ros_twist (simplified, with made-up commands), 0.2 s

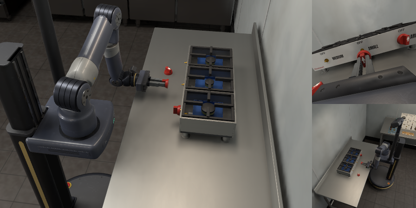R 352 355 79, 100 -2 -2, -2 -100 1, 12. Base. Camera 516 -898 1095, -12 73 -67, 99 15 0

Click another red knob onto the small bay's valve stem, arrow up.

twist: {linear: {x: -0.005, y: 0.015, z: -0.005}, angular: {x: 0.02, y: -0.06, z: 0.08}}
gripper: {position: 0.000}
cmd_vel: {linear: {x: 0.000, y: 0.000}, angular: {z: 0.00}}
